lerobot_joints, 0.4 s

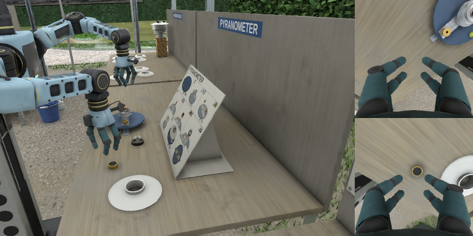R joints 85 89 -95 135 -96 83 -76, 334 -309 86, 0 1 -100, 53 -85 -1, 42, tips 18 -30 131, 19 29 131, -19 29 131, -19 -29 131. L joints 117 48 -119 106 -75 77 -87, 462 199 150, 0 0 -100, -76 -65 0, 30, tips 19 24 131, 19 -23 131, -19 -23 131, -19 23 131. Torso joints 722. Base. Camera 369 -1072 498, 25 88 -41, 96 -28 -3
{"right_j1.pos": 85.2, "right_j2.pos": 88.8, "right_j3.pos": -94.5, "right_j4.pos": 134.7, "right_j5.pos": -96.3, "right_j6.pos": 83.0, "right_j7.pos": -75.7, "right_grip.pos": 38, "right_thumb_x.pos": 18.2, "right_thumb_y.pos": -29.6, "right_thumb_z.pos": 131.5, "right_index_x.pos": 18.6, "right_index_y.pos": 29.1, "right_index_z.pos": 131.2, "right_middle_x.pos": -18.6, "right_middle_y.pos": 29.1, "right_middle_z.pos": 130.8, "right_ring_x.pos": -18.6, "right_ring_y.pos": -29.3, "right_ring_z.pos": 131.2, "left_j1.pos": 116.8, "left_j2.pos": 47.5, "left_j3.pos": -118.6, "left_j4.pos": 106.4, "left_j5.pos": -75.1, "left_j6.pos": 77.4, "left_j7.pos": -86.8, "left_grip.pos": 27, "left_thumb_x.pos": 18.7, "left_thumb_y.pos": 23.5, "left_thumb_z.pos": 130.6, "left_index_x.pos": 18.6, "left_index_y.pos": -23.1, "left_index_z.pos": 130.7, "left_middle_x.pos": -18.6, "left_middle_y.pos": -23.1, "left_middle_z.pos": 131.2, "left_ring_x.pos": -18.6, "left_ring_y.pos": 23.0, "left_ring_z.pos": 131.2, "t1.pos": 721.7, "forward.pos": 0.0, "left.pos": 0.0, "turn_left.pos": 0.0}

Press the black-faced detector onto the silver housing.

{"right_j1.pos": 81.6, "right_j2.pos": 90.2, "right_j3.pos": -96.8, "right_j4.pos": 133.3, "right_j5.pos": -100.4, "right_j6.pos": 78.8, "right_j7.pos": -77.9, "right_grip.pos": 38, "right_thumb_x.pos": 18.2, "right_thumb_y.pos": -29.8, "right_thumb_z.pos": 131.5, "right_index_x.pos": 18.6, "right_index_y.pos": 29.4, "right_index_z.pos": 131.2, "right_middle_x.pos": -18.6, "right_middle_y.pos": 29.3, "right_middle_z.pos": 130.9, "right_ring_x.pos": -18.6, "right_ring_y.pos": -29.9, "right_ring_z.pos": 131.2, "left_j1.pos": 116.8, "left_j2.pos": 47.5, "left_j3.pos": -118.6, "left_j4.pos": 106.4, "left_j5.pos": -75.1, "left_j6.pos": 77.4, "left_j7.pos": -86.7, "left_grip.pos": 27, "left_thumb_x.pos": 18.6, "left_thumb_y.pos": 22.8, "left_thumb_z.pos": 130.6, "left_index_x.pos": 18.6, "left_index_y.pos": -22.8, "left_index_z.pos": 130.7, "left_middle_x.pos": -18.6, "left_middle_y.pos": -23.4, "left_middle_z.pos": 131.3, "left_ring_x.pos": -18.6, "left_ring_y.pos": 23.4, "left_ring_z.pos": 131.2, "t1.pos": 721.7, "forward.pos": 0.0, "left.pos": 0.0, "turn_left.pos": 0.0}
